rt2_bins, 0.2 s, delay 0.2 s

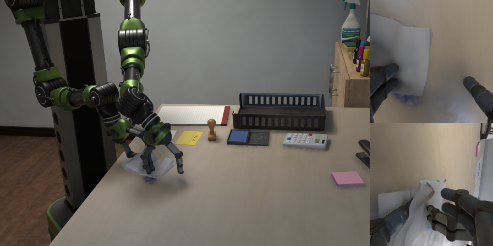R 625 -50 45, 69 45 -57, 45 36 82, 28, tips 0 -23 146, 12 22 147, -12 22 147. L 737 -46 25, 13 7 -99, 85 51 14, 91, tips 0 55 146, 12 -53 147, -12 -54 146. Camera 1964 -700 714, -80 48 -36, 53 84 -6

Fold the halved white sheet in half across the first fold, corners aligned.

0 127 128 127 128 128 128 221 128 130 128 128 126 128 128 125 128 128 128 128 128 128 128 71 128 128 128 128 128 128 128 128 128
